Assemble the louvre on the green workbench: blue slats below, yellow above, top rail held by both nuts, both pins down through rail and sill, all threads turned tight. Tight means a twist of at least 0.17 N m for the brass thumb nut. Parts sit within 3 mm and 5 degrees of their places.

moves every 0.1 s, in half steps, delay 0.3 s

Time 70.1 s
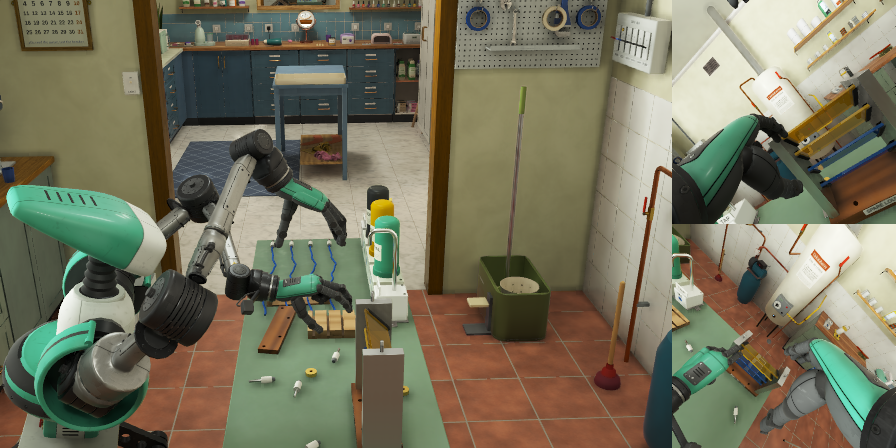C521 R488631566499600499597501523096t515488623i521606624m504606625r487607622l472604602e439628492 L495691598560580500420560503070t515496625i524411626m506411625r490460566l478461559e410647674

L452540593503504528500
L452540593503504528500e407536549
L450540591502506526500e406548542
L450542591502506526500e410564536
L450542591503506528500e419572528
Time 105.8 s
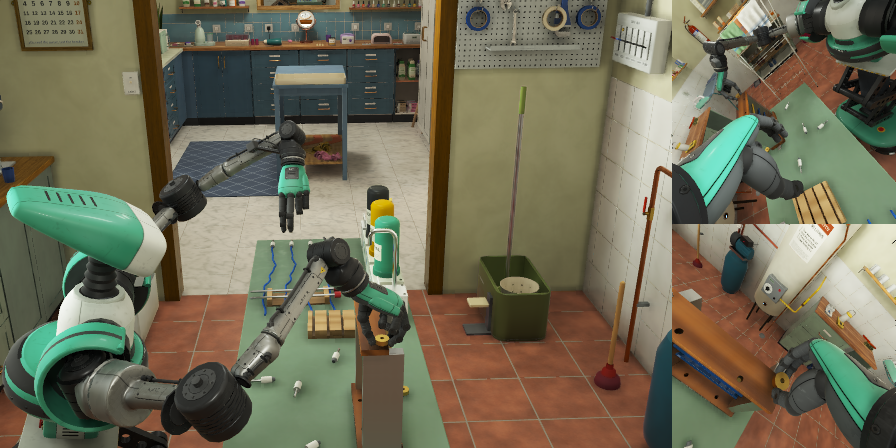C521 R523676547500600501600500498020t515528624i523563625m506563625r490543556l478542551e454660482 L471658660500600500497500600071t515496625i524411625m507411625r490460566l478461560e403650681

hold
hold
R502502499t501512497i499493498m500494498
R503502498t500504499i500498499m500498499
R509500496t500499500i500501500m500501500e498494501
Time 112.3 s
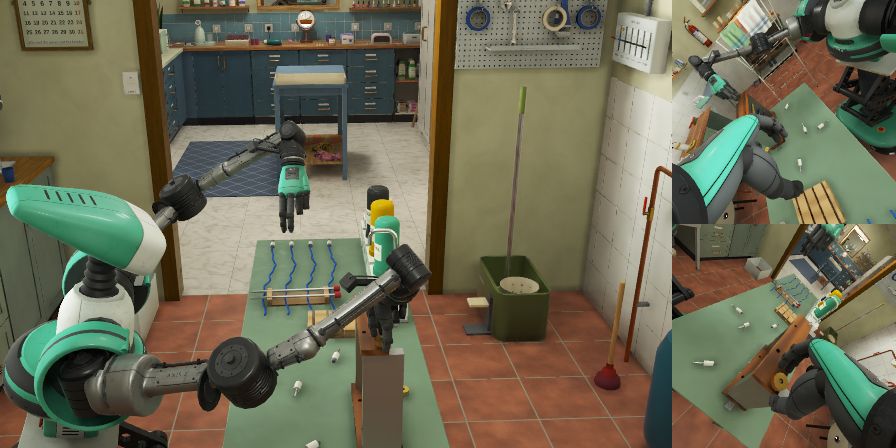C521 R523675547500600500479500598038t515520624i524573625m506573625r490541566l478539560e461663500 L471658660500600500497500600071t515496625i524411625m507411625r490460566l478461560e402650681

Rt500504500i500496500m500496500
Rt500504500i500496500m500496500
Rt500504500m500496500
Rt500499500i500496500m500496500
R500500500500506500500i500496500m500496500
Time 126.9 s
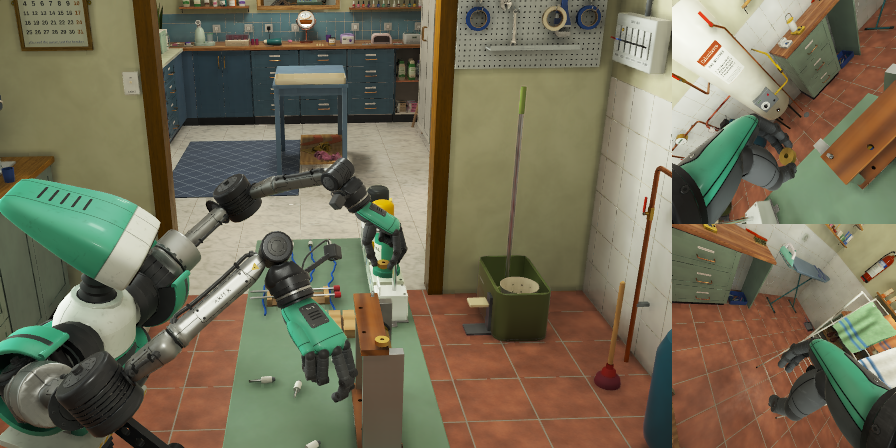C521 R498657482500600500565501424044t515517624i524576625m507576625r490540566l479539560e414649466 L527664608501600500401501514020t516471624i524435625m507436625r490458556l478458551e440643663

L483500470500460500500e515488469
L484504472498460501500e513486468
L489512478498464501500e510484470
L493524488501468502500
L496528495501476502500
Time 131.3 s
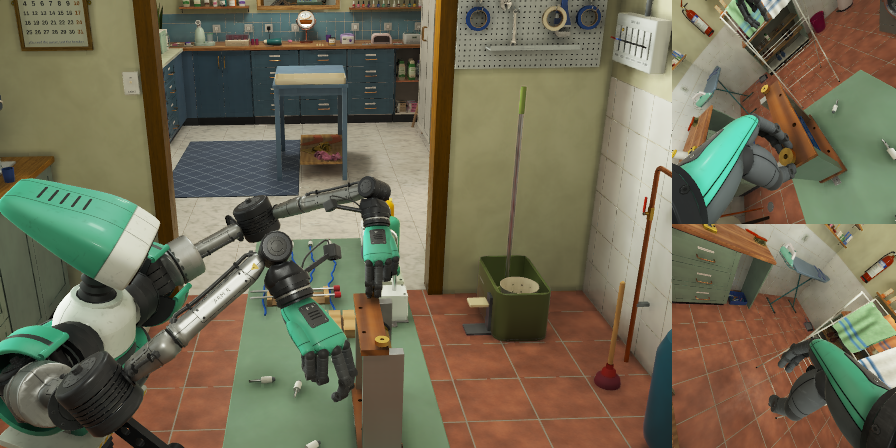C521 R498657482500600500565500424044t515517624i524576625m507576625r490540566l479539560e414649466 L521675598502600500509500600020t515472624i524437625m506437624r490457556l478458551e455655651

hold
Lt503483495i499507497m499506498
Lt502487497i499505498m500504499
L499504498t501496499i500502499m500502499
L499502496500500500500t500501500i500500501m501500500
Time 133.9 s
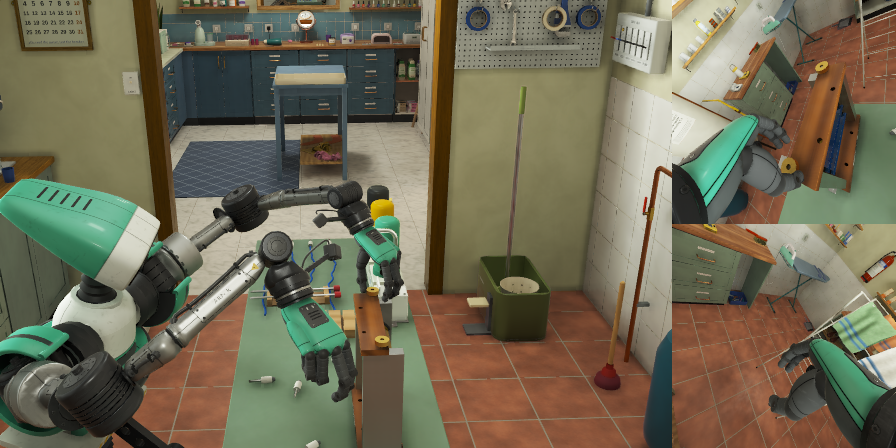C521 R498657482500600500565501424044t515517624i524576625m507576625r490540566l479539560e414649466 L523674595501600500425501566047t519486624i524424625m506424625r490459566l478461559e444650664

Lt497495500
Lt498494500
hold
L506500501500498500500t499494499
L518500507500490500500t500493499
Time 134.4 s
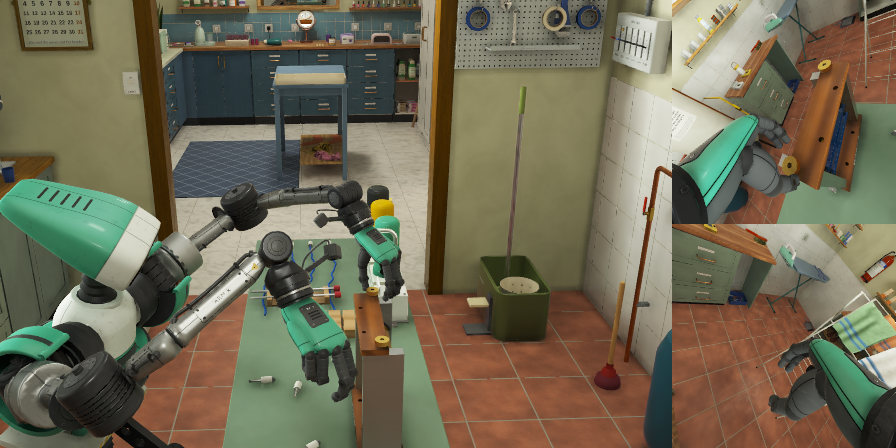C521 R498657482500600500565500424044t515517624i524576625m507576625r490540566l479539560e415650466 L523674596501600499425501566047t513486625i524424625m506424625r490459566l478461559e444650664

L527498510500482500500
L532498503500478500500t501492499
L531500492502478499500t502491499
L523500481502478499500
L512500476500478500500t504494499
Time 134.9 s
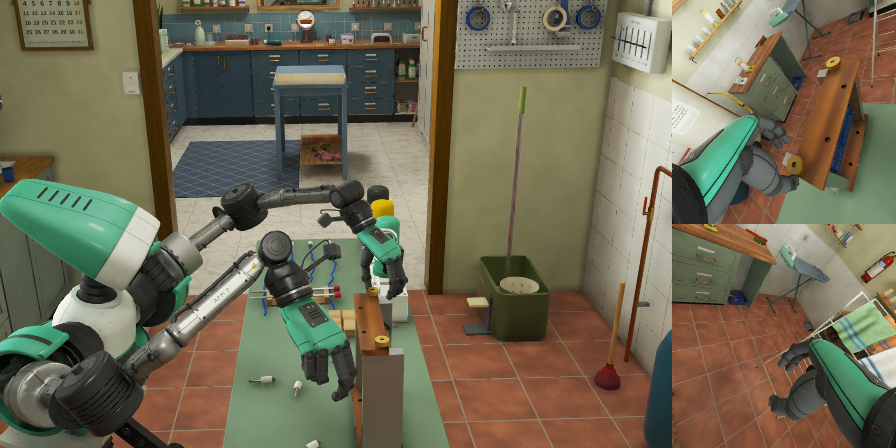C521 R498657483500600500565500424044t515517624i524576625m507576625r490540566l479539560e415650466 L528674597501600499418501558046t512485624i524424625m506424625r490459566l478461559e445649663

L499498476500478500500t504497500
L487500479500478500500t505500500
L478500487500476500500t505503501
L472500499500476500500t504506501e484484509
L471500511500476500500t503509502
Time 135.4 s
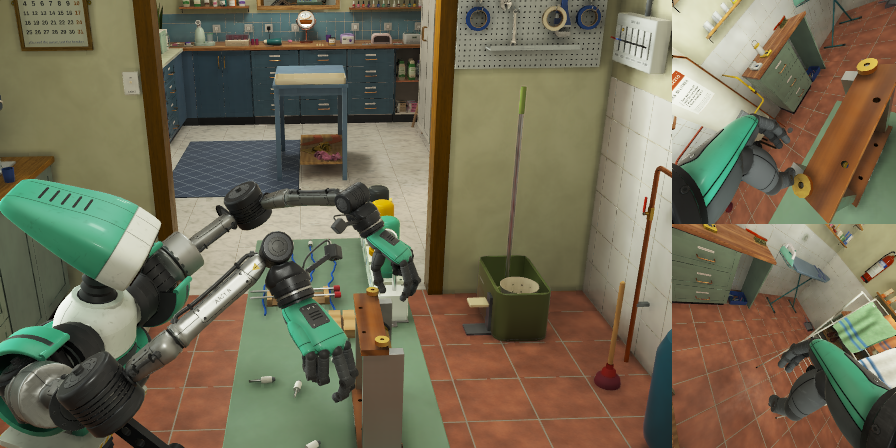C521 R498657482500600500565501424044t515517624i524576625m507576625r490540566l479539560e415650466 L531674593501600499410501543036t513475623i524424625m506424625r490459566l478461559e447646658

L475500523500478500500t500511502
L485502533500478500500t497511502
L496502538500478500500t495510501
L510502537501478502500t493506500
L521502532501478502500t492501499
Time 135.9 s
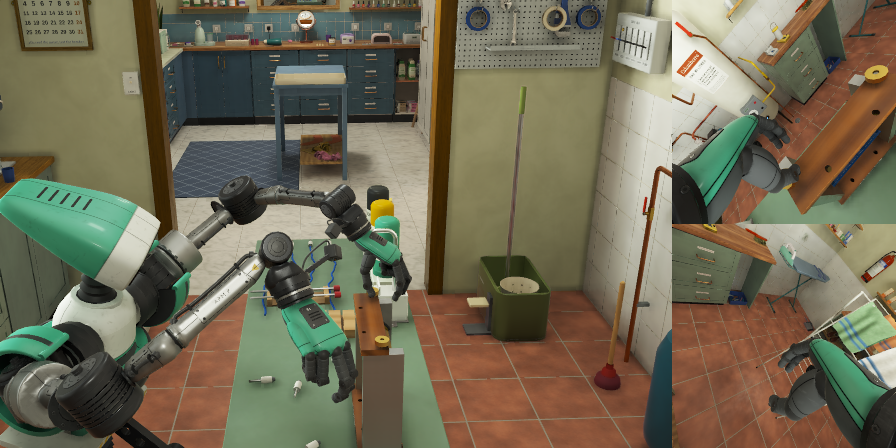C521 R498657482500600501565501424044t515517624i524576625m507576625r490540566l479539560e414649466 L525674594501600499403501524041t521480624i524424625m506424625r490459566l478461559e443644661

L527502520500478500500t494497499
L528500507500478500500t496494499
L524500492502478499500t499493500
L518500484502478499500t501492500e513480463
L508500477500476500500t504493500
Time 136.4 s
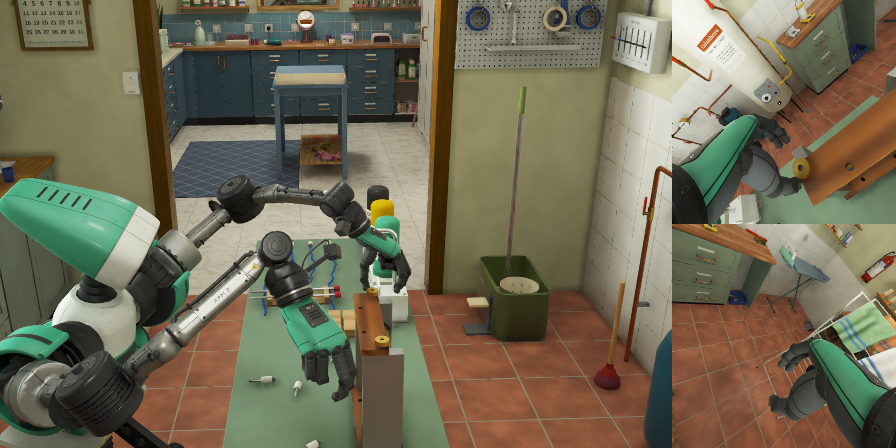C521 R498657483500600500565500424044t515517624i524576625m507576625r490540566l479539560e414649466 L529674601501600499400501505051t512490624i524424625m506424625r490459566l478461559e443643660

L501500472500476500500t508494500
L506500468500478500500t511499501
L507500470500478500500t511504502
L495500476500476500500t506504501
L475498483500476500500t500503500
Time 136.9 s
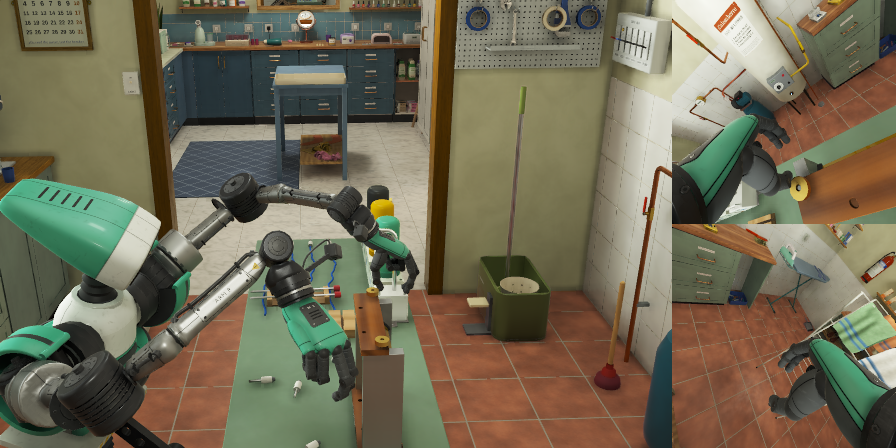C521 R498657483500600500565500424044t515517624i524576625m507576625r490540566l479539560e415650466 L532674598501600500401501485037t510476623i524424625m506424625r490459566l478461559e446640651

L456498495500478500500t498502500
L449498508500478500500t497502500e490500520
L449500525500478500500t498501500
L460500530500480500500
L478498521
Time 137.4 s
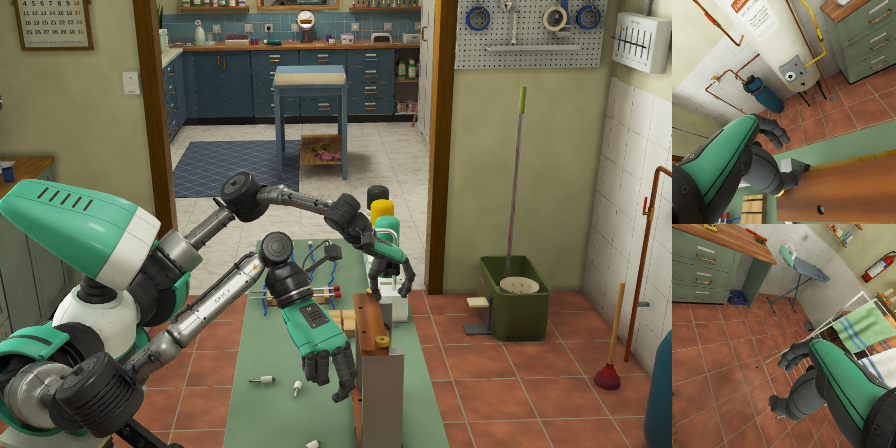C521 R498657482500600500565501424044t515517624i524576625m507576625r490540566l479539560e414650466 L527675593501600499406500466043t516482624i524424625m506424625r490459566l478461559e446637649

hold
L498500501501500502500
hold
Lt500496500i500504500m500504500
L499498498500502500500t500495500i500505500m500505500
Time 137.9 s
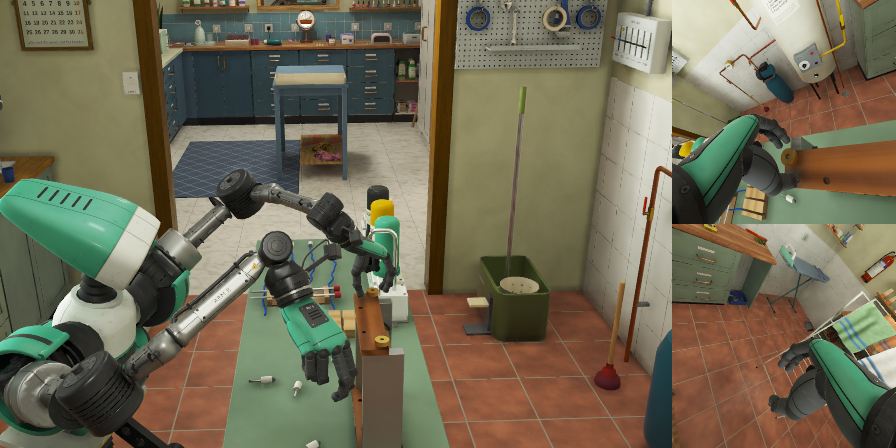C521 R498657482500600500565501424044t515517624i524576625m507576625r490540566l479539560e414650466 L521674598501600499410501456044t515483624i524424625m506424625r490459566l478461559e444638653

Lt500495500m500505500
L499500498t500496500i500504500m500505500
L500500500500498500500t500496500i500504500m500505500
Lt500496500i500504500m500505500
Lt500496500i500504500m500505500
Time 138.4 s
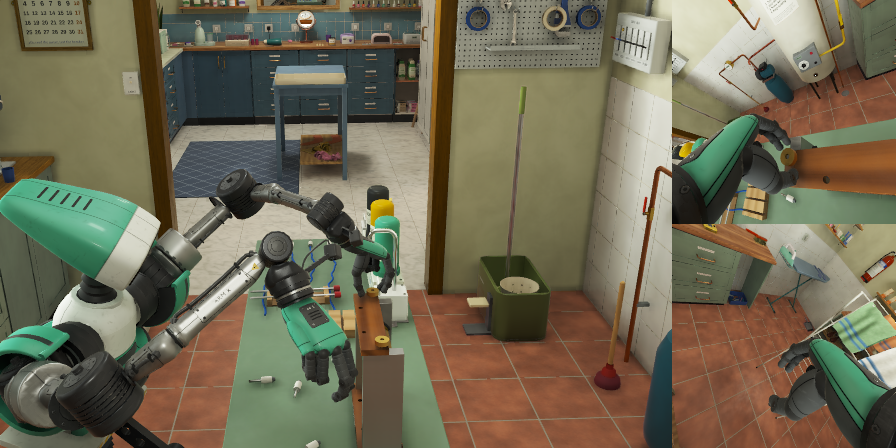C521 R498657482500600500565501424044t515517624i524576625m507576625r490540566l479539560e414649466 L521674598501600500410501456035t515478624i524429625m506429625r490459566l478461559e444638653

Lt500496500i500504500m500505500
Lt500496500i500504500m500505500
Lt500495500i500505500m500500499
L497500500500514500500t500497499i499501500m500502499
L497500500500552500500t500491498i499503499m500505498r500500498l501500499
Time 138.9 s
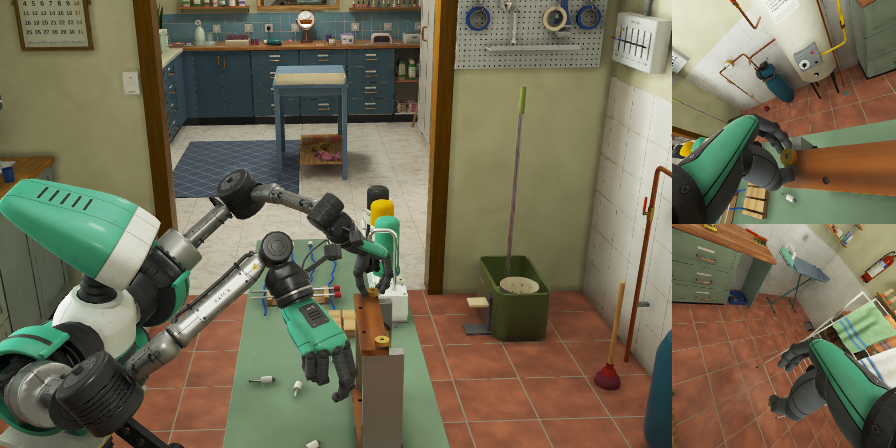C521 R498657482500600500565501424044t515517624i524576625m507576625r490540566l479539560e414649466 L521674598501600500410501455023t515473625i524435625m506436626r490459566l478461559e444638653

L500502500498588501500t501488496i499505498m500508497r500500497l501500497e482538563
L500500500498606501500i499506498
L498500501500610500500t501487496i499506498m499508497r500500497
L499500498500610500500t501486496i499507498m499509497r500500497l501500498
L499500498500610500500t501485496i499508498l501500498e508536514
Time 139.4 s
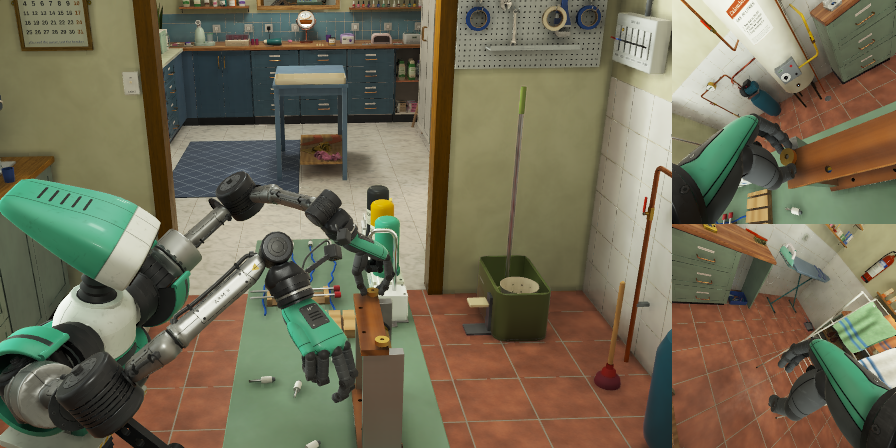C521 R498657482500600500565501424044t515517624i524576625m507576625r490540566l479539560e414649466 L521675598500600499400500495021t515471624i524436625m506436625r490460564l479461558e442644663

L499500498500612500500r500500497l500500498
L499500498499600498500l500500498
L499500498497560500500i499507498r500499497l500500498
Lt499485496m501507498l500499498
L496500498500504500500t498483495r500499498l500499498
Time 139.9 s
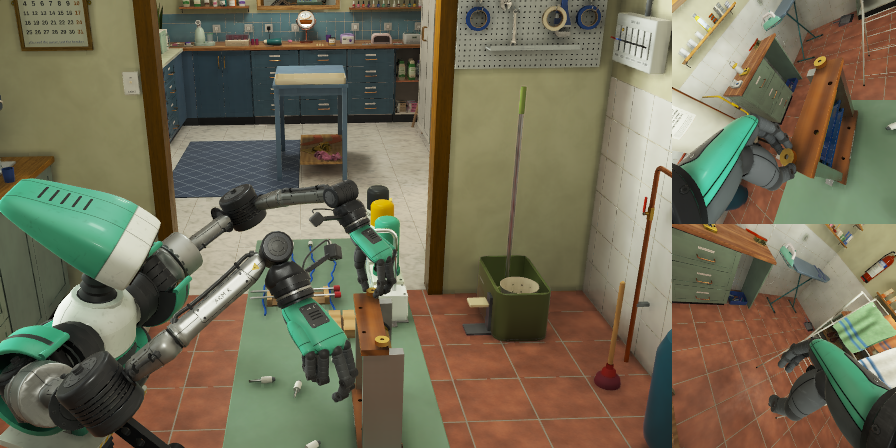C521 R498657483500600500565500424044t515517624i524576625m507576625r490540566l479539560e414649466 L521675598500600500439500579020t516471624i524436625m505437625r490460560l479461554e445653665

Lr500499498
L496500498t497484495m500507497l500499499
Lt498489497i499505499m500505498
Lt500497500i500501500m500501500r500500501
Lt500501500i500499500m500499500l500501501
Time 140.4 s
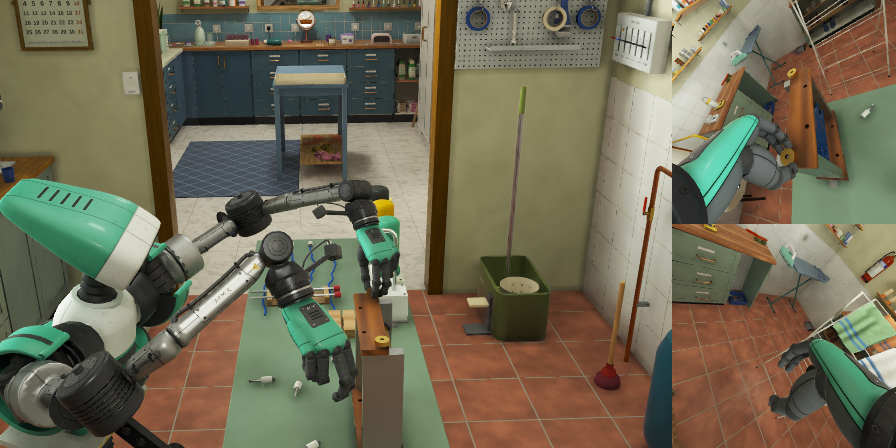C521 R498657483500600500565501424044t515517624i524576625m507576625r490540566l479539560e414649466 L521675598500600499454501589020t517472624i524436625m506437625r490458557l478459551e446654664

Lt500501500i500498500m500498500
Lt500502500i500498500m500498500
Lt500502500i500497500m500498500
L498494501t500506500i500493500m500492500r500501502l501500502
L500476503t499509500i500491500m500489500r500500503
L501454502t498507500r500500504l501501505e501476484
L500432500i500496500r500500502l500501504
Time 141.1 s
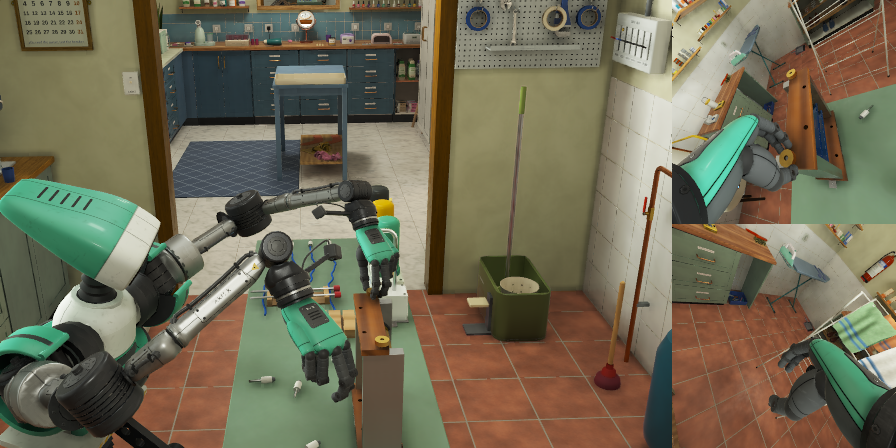C521 R498657482500600500565501424044t515517624i524576625m507576625r490540566l479539560e414649466 L521675598500600499454501589027t517475625i524433625m506434626r490458558l478460552e446654664

L499424498r500500502l500501504
L499430498i500499500r500500502
L500450500l500500502
L498474501r499500502
L498490501r499500502
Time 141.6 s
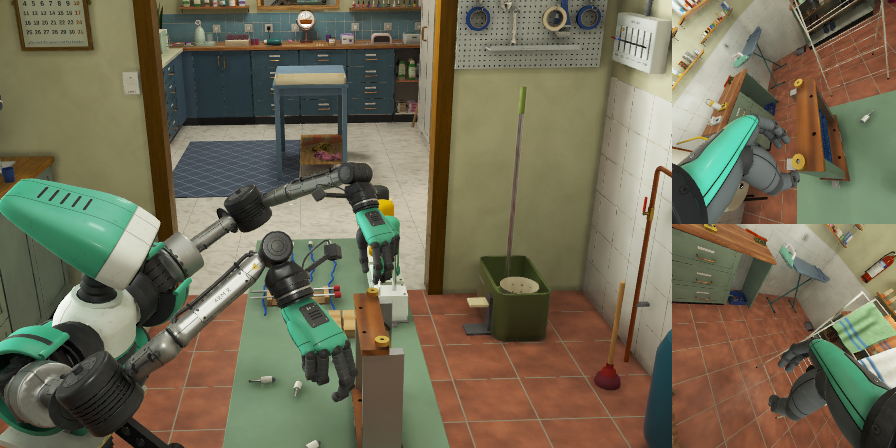C521 R498657482500600500565500424044t515517624i524576625m507576625r490540566l479539560e414649466 L521661598500600499454501589044t515483625i524424625m506423626r490459562l479461558e447648658

hold
Lr500501501
L500500500 B500502501
Lr500501501 B497509505
B493520511
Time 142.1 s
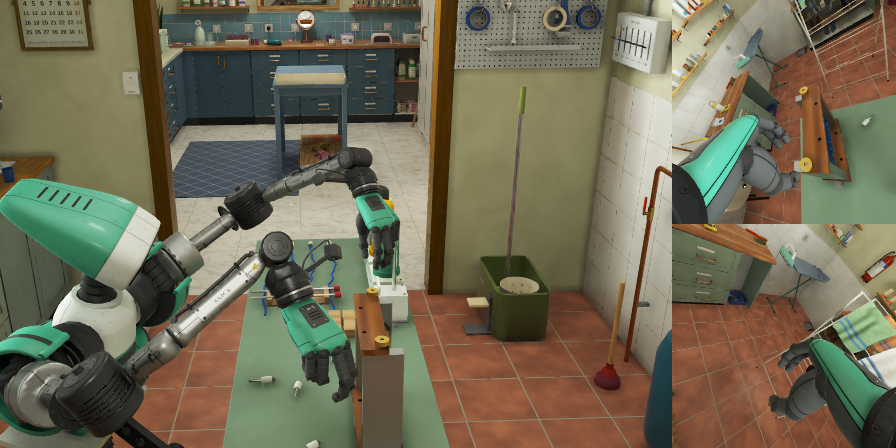C521 R498657482500600500565501424044t515517624i524576625m507576625r490540566l479539560e414649466 L521656598500600499454501589044t515483625i524424625m506423626r490459565l478461559e448646657

B489532517
B487541521
B486544522
B487540521
B489532517
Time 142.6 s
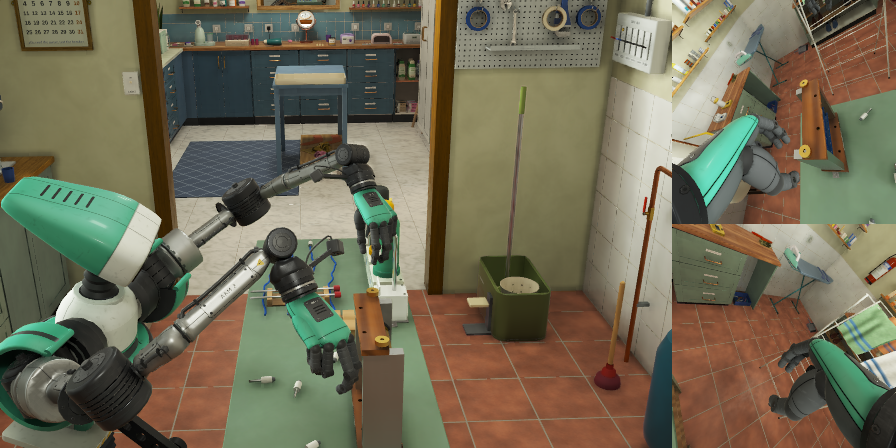C521 R500657496500600501568501426044t515517624i524576625m507576625r490540566l479539560e418649480 L519656612500600500451500587044t515483625i524424625m506423626r490460566l478461559e443646672

B493520511
B497510505
B500511506
B500523512
B499538519
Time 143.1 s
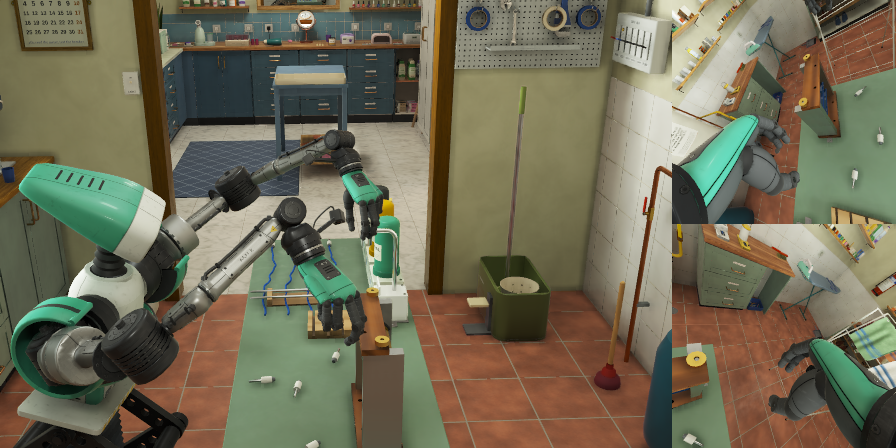C521 R502656524500600500572500431044t515517624i524576625m507576625r490540566l479539560e421649498 L514656641501600499446501584044t515483625i524424625m506423626r490460566l478461559e436647692

B498547524
B498549525
B498543521
B499531515
B499515507
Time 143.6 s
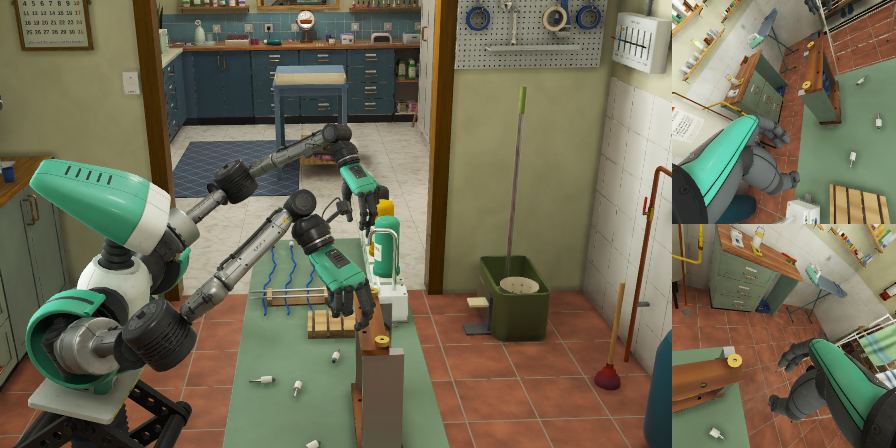C521 R509656551500600500577500436044t515517624i524576625m507576625r490540566l479539560e430649520 L513656669500600499440501580044t515483625i524424625m506423626r490460566l478461559e432646714

hold
hold
hold
hold
hold
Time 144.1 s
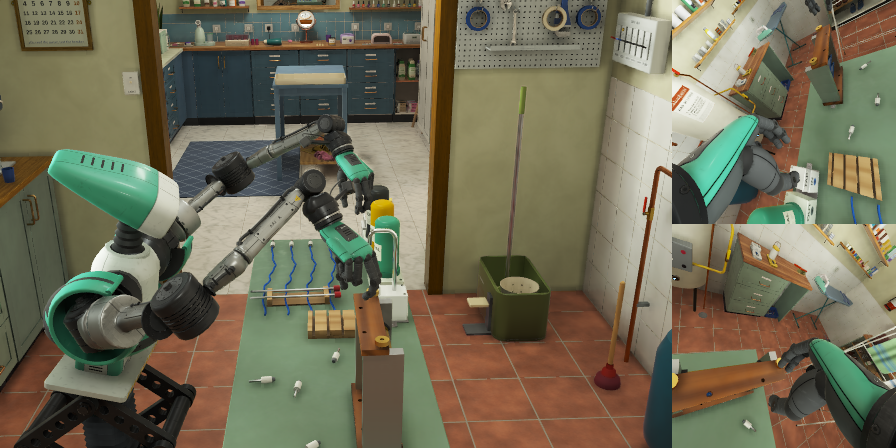C521 R511657562500600500578500438044t515517624i524576625m507576625r490540566l479539560e432649530 L512656680500600499438501578044t515483625i524424625m506423626r490460566l478461559e429647724

hold
hold
hold
hold
hold
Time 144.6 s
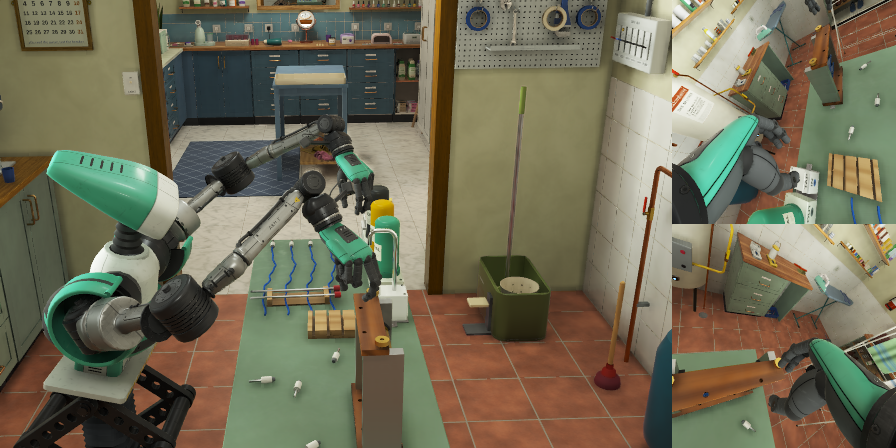C521 R511657562500600500578500438044t515517624i524576625m507576625r490540566l479539560e432649530 L512656680500600499438501578044t515483625i524424625m506423626r490460566l478461559e429646724

Li500499500m500501500
Lt500505501i499493502m500509496
Lt500515501i496483501m499525481
Lt500524500i495477500m499529465
Lt500524498i494478497m500523456
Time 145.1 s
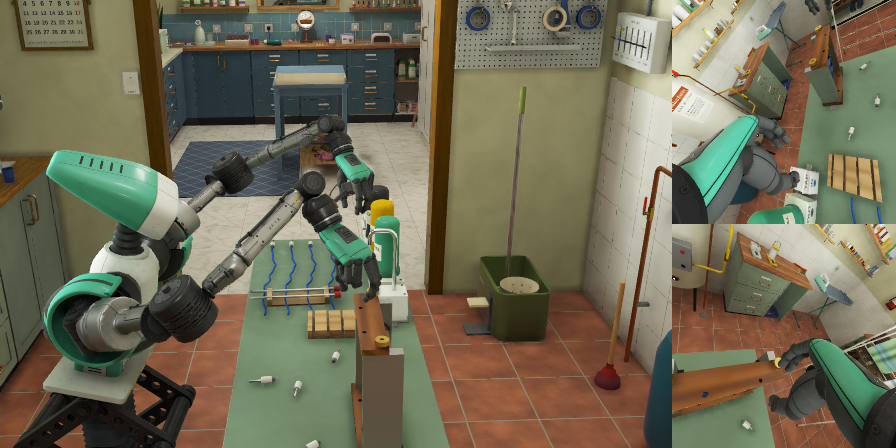C521 R511657562500600500578501438044t515517624i524576625m507576625r490540566l479539560e432649530 L512656680500600499438501578045t515483625i524423625m506424626r490460566l478461559e429646724

Lt500516497i495487497m501510471
Lm501501486
Li498498499m501500494
hold
R496498495500498500500 L498504507500502500500t500492501i499504501
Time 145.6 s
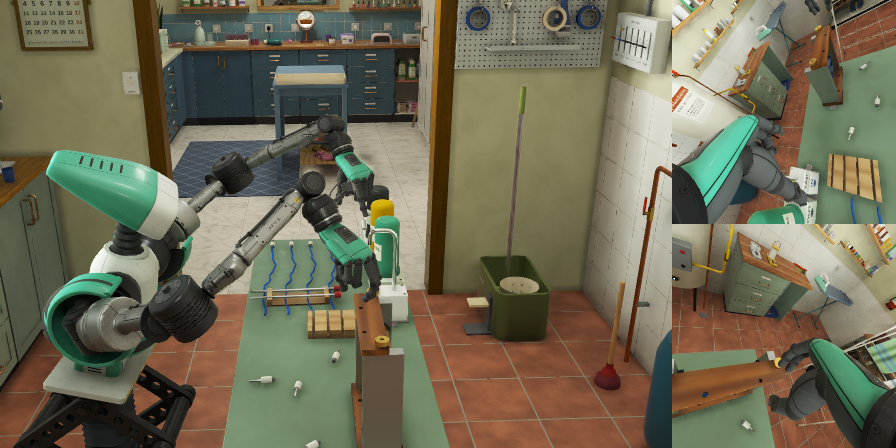C521 R511657562500600500578501438044t515517624i524576625m507576625r490540566l479539560e432649530 L512656680500600499438501578070t515511623i516396624m506457579r490460566l478461559e429646724

R491492482500492500500 L495516521500508500500t500486502i500509502
R483484463500486500500 L491532539500516503500t500484501i500514501
R473474443500478500500 L487548559498522504500t500487500i500514500
R465468429500470500500 L483562575498528504500t500489500i500511500
R461464420500466500500 L482574580498530504500t500488500i500511500
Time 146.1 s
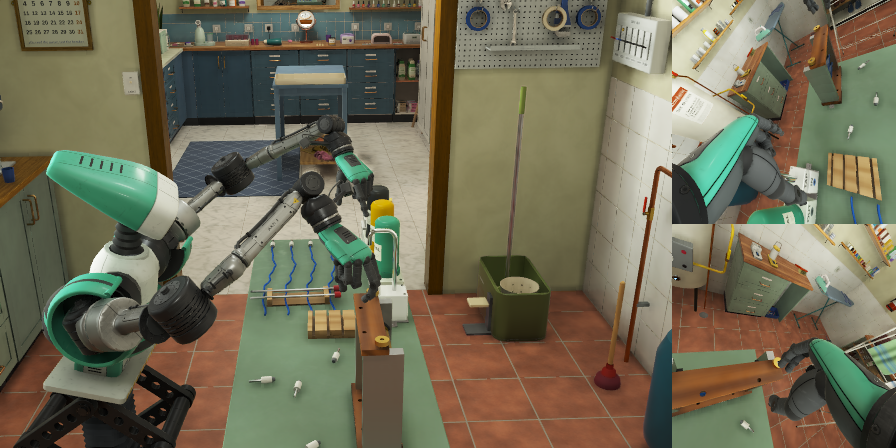C521 R510655558499600500581501442044t515517624i524576625m507576625r490540566l479539560e430650527 L511659684500600499442500582055t515500625i515404626m506456574r490460566l478461559e429649726

R458464416500466500500 L483580577498530504500t500485500i500513500e489538526
R462466418500466500500 L483584572498528504500i500512500e491534522
R467470428500470500500 L485588568500526503500t500491500i500512500e491534519
R474478445500478500500 L486594562500524503500t500501500i500502500e495536516
R483484463500486500500 L487596557500522503500t500495499i500507499m500500498r500499498l501500499e497534512
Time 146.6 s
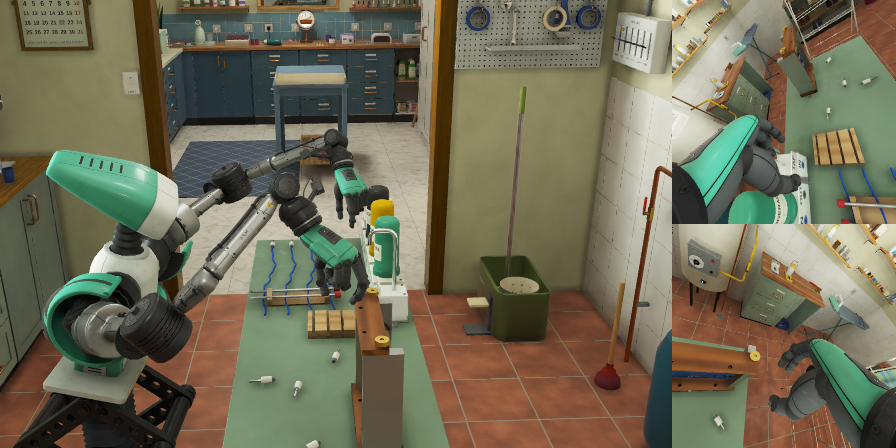C521 R500647539500600500594500467044t515517624i524576625m507576625r490540566l479539560e419653514 L507678703497600498464501593025t515480625i515423625m506456574r490460566l478461559e426659733

R493490483 L489598556500520503500t500499500i500503500m499500500r501500500l501500500e502530509
R496496495500498500500 L490600554500520503500t500497500i500503500
L488600551500520503500t501492498i501508498m500500499r500500499l500500499
L489600546500518503500t499500500i499500500m500500501r500500501l500500501
L492600536501512502500t500495499i500505499m501500500r500500499l500500499
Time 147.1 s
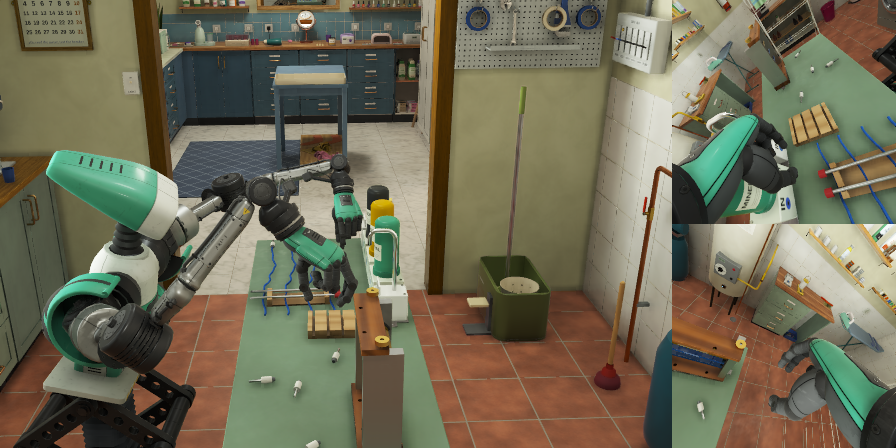C521 R497643530500600500598500478044t515517624i524576625m507576625r490540566l479539560e416653511 L504700716494600499481500598017t515476624i515431625m506457573r490460565l479461559e425667736

R500500500 L495594521501508502500t499503501i499496501m500500501r500500501l500500501
L497576510i500498501
L498550501500502500500
L500522500e502500499
hold
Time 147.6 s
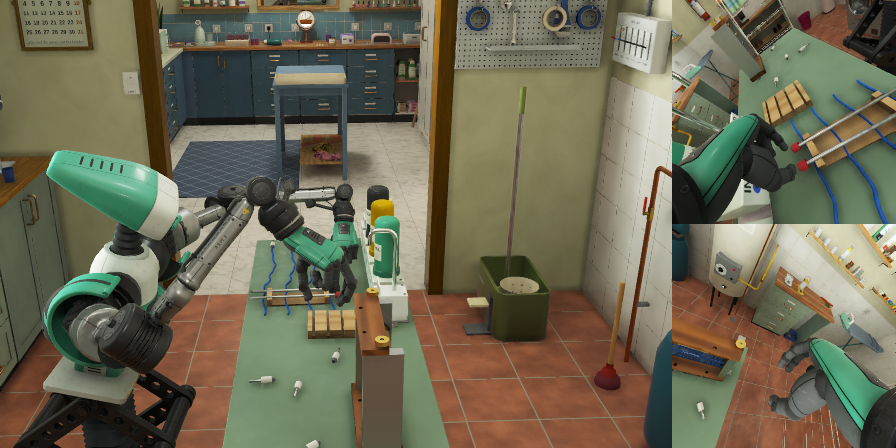C521 R497643530500600500598500478044t515517624i524576625m507576625r490540566l479539560e415653511 L502725725492600499493500600013t515473624i515433625m506457574r490460565l479461559e427676736

L500498500
hold
L500506500
L500516500
L497528500
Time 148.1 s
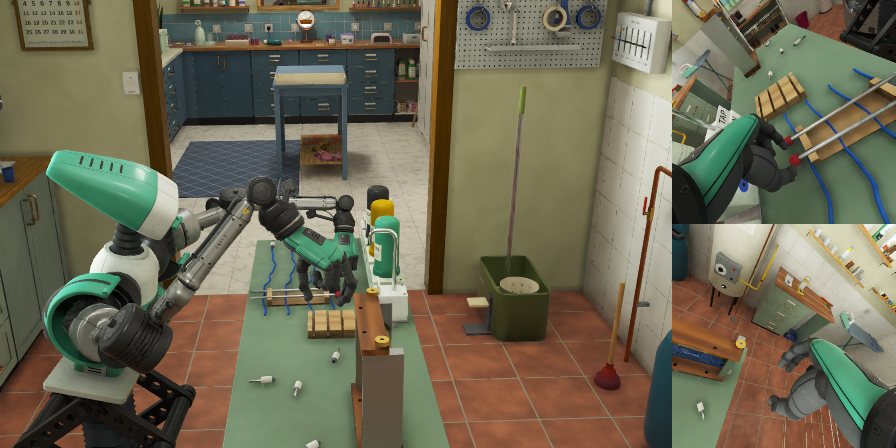C521 R497643530500600500598500478044t515517624i524576625m507576625r490540566l479539560e416653511 L502730725492600499494500600016t515475624i515431626m506457574r490460566l479461560e428676736

L497532500
L497528500
hold
hold
hold
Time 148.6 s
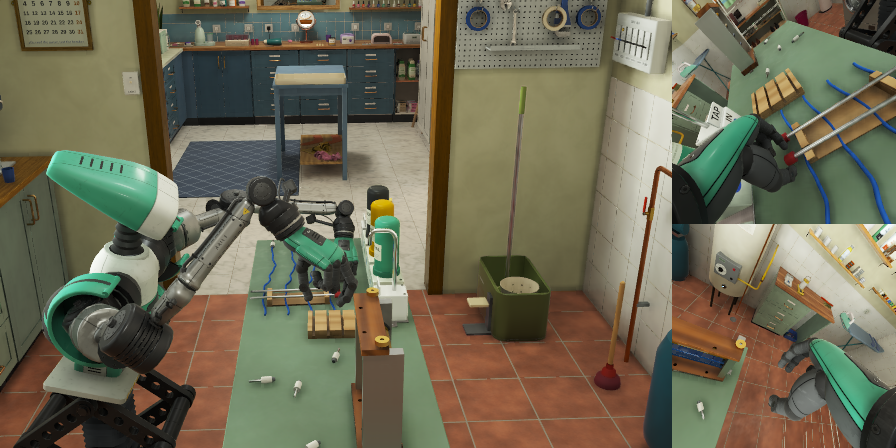C521 R497643530500600500598500478044t515517624i524576625m507576625r490540566l479539560e416653511 L502736725492600499494500600016t515475624i515431626m506457574r490460566l479461560e428679736

hold
hold
hold
L498498501
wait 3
L502500499t500496500i500506500
L502500499500502500500t500495500
Li500507500
L499500498500500500500t500496500i500507500
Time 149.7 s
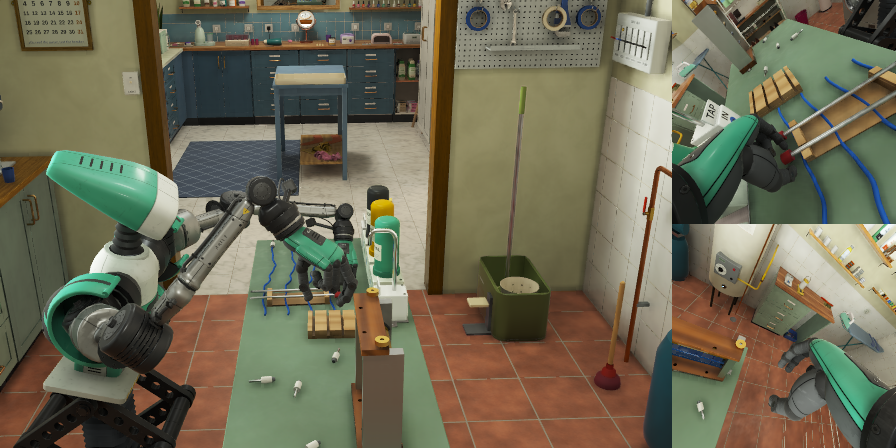C521 R497643530500600500598500478044t515517624i524576625m507576625r490540566l479539560e416653511 L502736726492600499494500600016t515475624i515431626m506457574r490460566l479461560e428679736

L499500498500498500500t500496500i500507500
Lt501500500i500503499
Lt501493498i501508497m500500499r500500499l500500499
Lt501487496i502513495m500500497r500500497l501500497
Lt502482494i503516494
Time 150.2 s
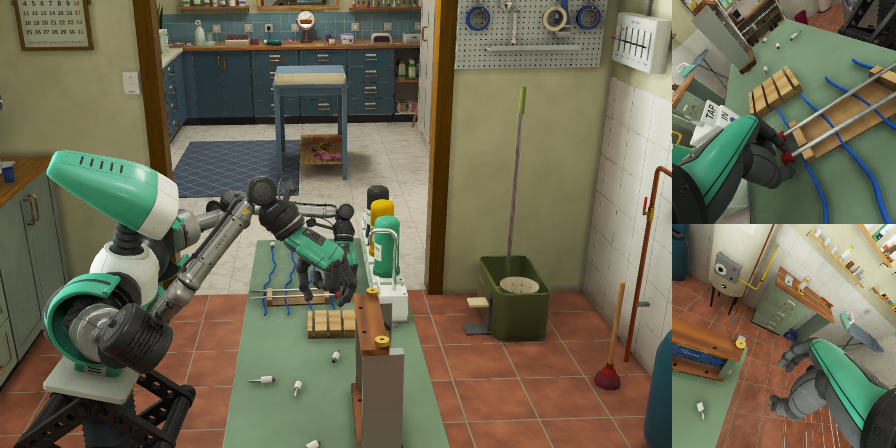C521 R497643530500600500598500478044t515517624i524576625m507576625r490540566l479539560e416653511 L502737725492600499494500600007t515470625i515440627m506457574r490460566l479461560e428679736

L498496501m500500497r500500497
L497482502500500493500t501482494i503517494m500500497r500500497l501499497
L496470501501500487500m500500497
L496474501502500489500m500500497r500500497
L497488500m500500497r500500497l500500498
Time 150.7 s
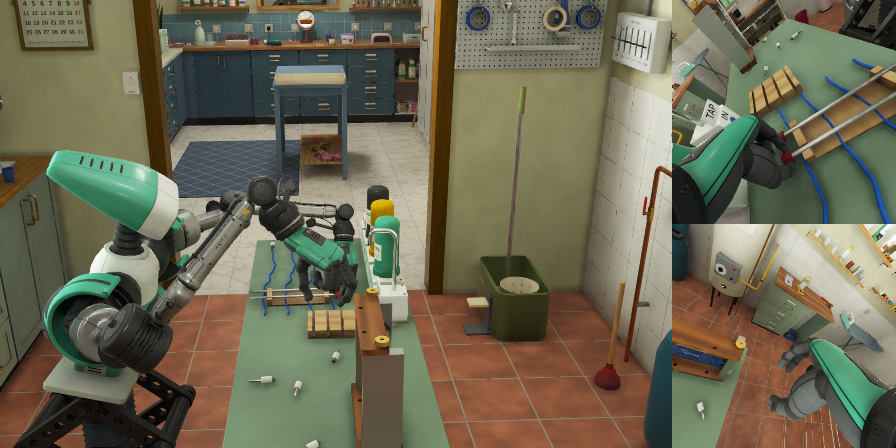C521 R497643530500600500598500478044t515517624i524576625m507576625r490540566l479539560e415653511 L502736725492600499494500600005t515469624i516441626m506456571r490460563l479461557e427678737

hold
Lm500500497r500499497l500500498
hold
hold
L494466499499500486500m500499498r499499499l500499499
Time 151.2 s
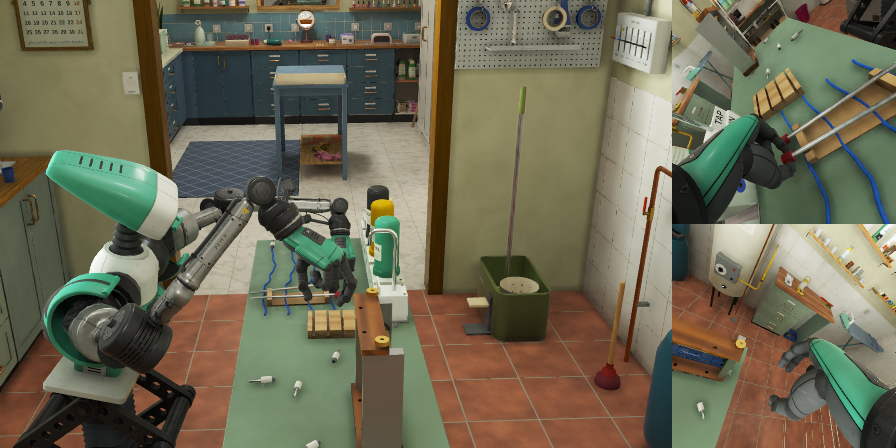C521 R497643530500600500598500478044t515517624i524576625m507576625r490540566l479539560e415653511 L501732726498600500493500600005t515469624i516441626m506456566r491460559l479460553e423677739

L489434498501500472500
L483412500502500462500
L480414500503500460500r500498499l500499499
L480416500503500460500
L479418498502500462500
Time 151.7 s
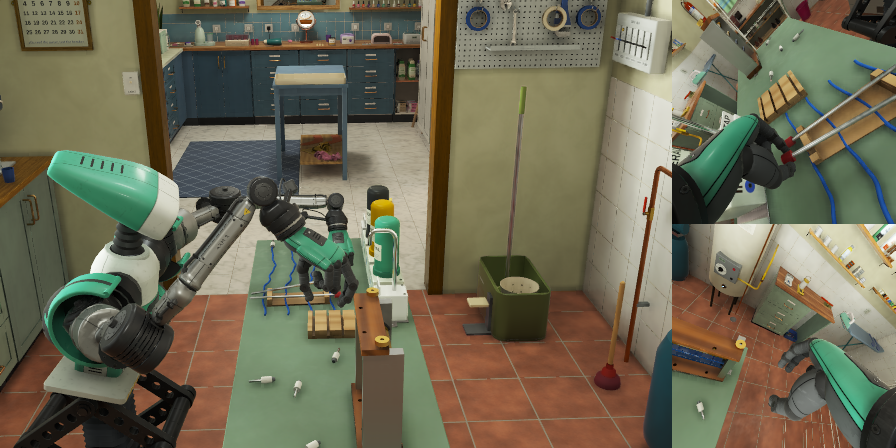C521 R497643530500600500598500478044t515517624i524576625m507576625r490540566l479539560e416653511 L500722725515599501493500600006t515469624i516441626m506455563r490459557l479459551e413676745

L476418498502500462500
L474420499502500462500
L472422499502500462500
L472424499502500462500
L469430498502502462500
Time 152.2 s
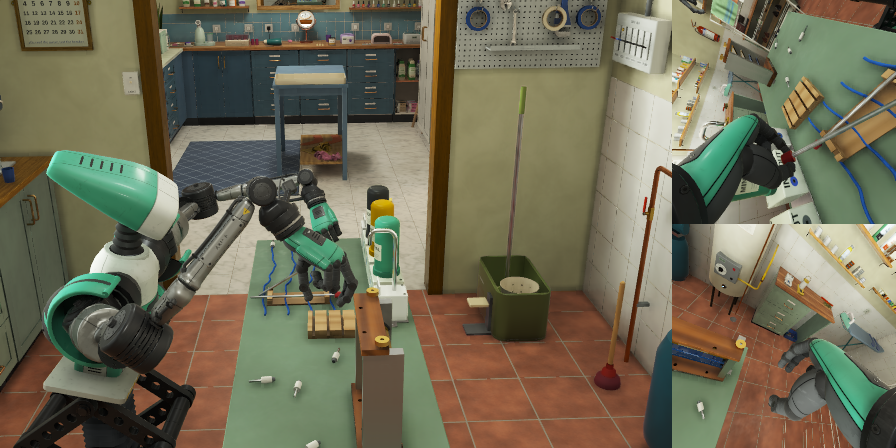C521 R497643530500600500598500478044t515517624i524576625m507576625r490540566l479539560e416653511 L496700725548588503493500600006t515469624i516441626m506455563r490457556l478458551e394677750

Re500498500 L469438498502502462500e441526501
L466446498502500462500
L466446495503500463500
L471434487502500466500
L479414478501502472500t503483495m500500499
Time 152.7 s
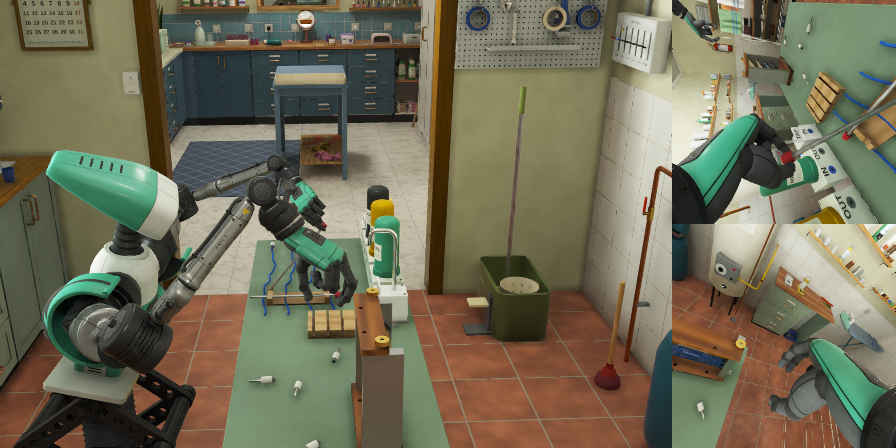C521 R497643530500600500598500478044t515517624i524576625m507576625r490540566l479539560e415653511 L490684725572569505494500600006t515469624i516441626m506455563r490457556l478458551e379682751

L492400469500502480500
L501396464500504490500
L507394462499504496500
L508394464500502497500
L507394462499502496500
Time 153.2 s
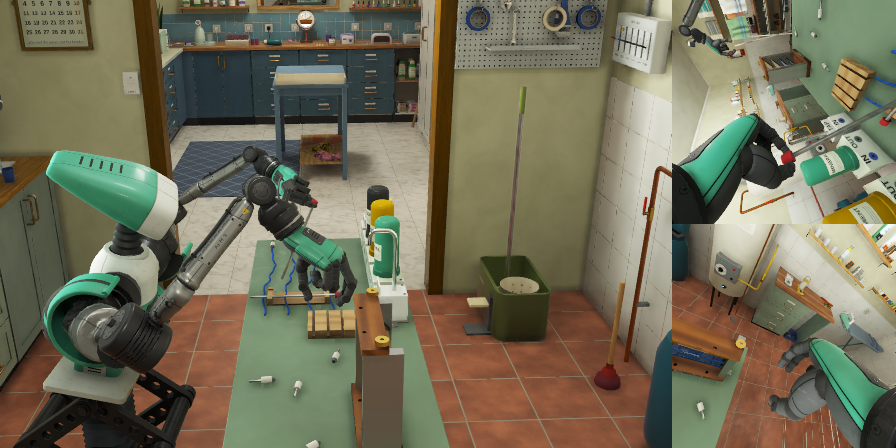C521 R496643530500600500598500478044t515517624i524576625m507576625r490540566l479539560e415653511 L485660719587549505495500600006t515469624i516441626m506455562r490457556l478458551e377682751

L508394460499502496500
L510396456499502496500
L509402448499502496500e563444481
L511414434500504493500
L515424422501504492500
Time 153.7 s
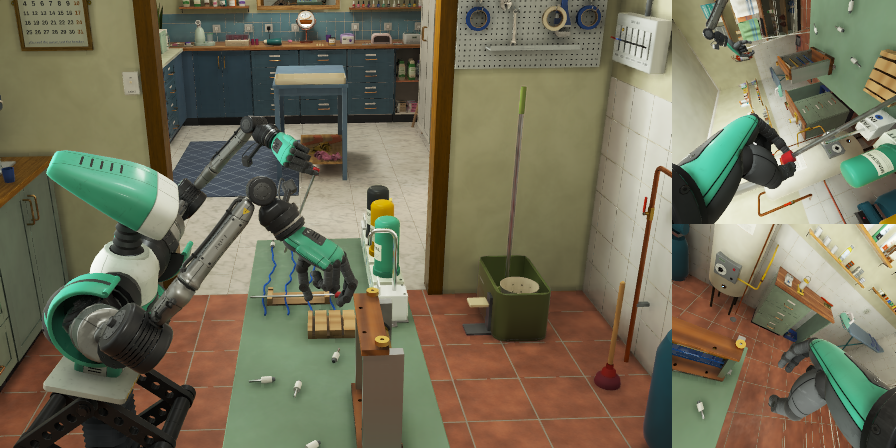C521 R497643530500600500598500478044t515517624i524576625m507576625r490540566l479539560e415653511 L487636710589546502497501600006t515469624i516441626m506455562r490457556l478458551e395671750

L520446409501506492500
L521458400498506491500
L520474396497506490500
L521484393499506488500e532472476
L519488391499506488500e533472473
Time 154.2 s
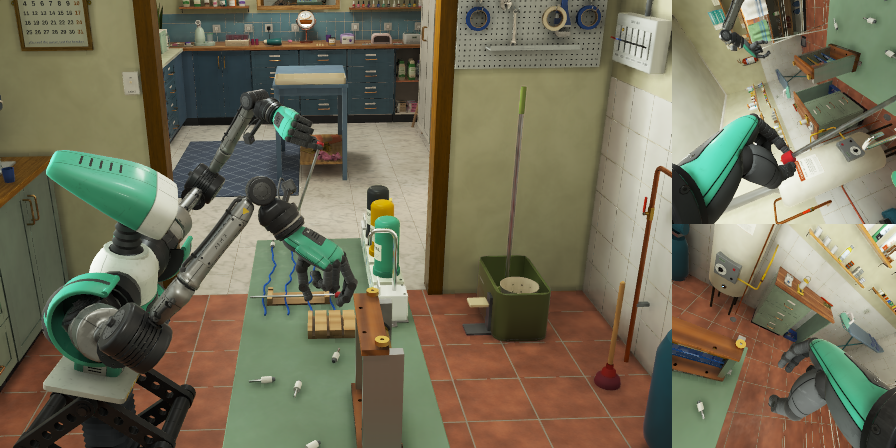C521 R497643530500600500598500478044t515517624i524576625m507576625r490540566l479539560e415653511 L491617691591542499501501600006t515469624i516441626m506455562r490457556l478458551e409658744

L519486391499508488500e536470468
L521488390500508490500e540470463
L522488392500508490500e541466458
L522488392497506490500
L521488393497506490500
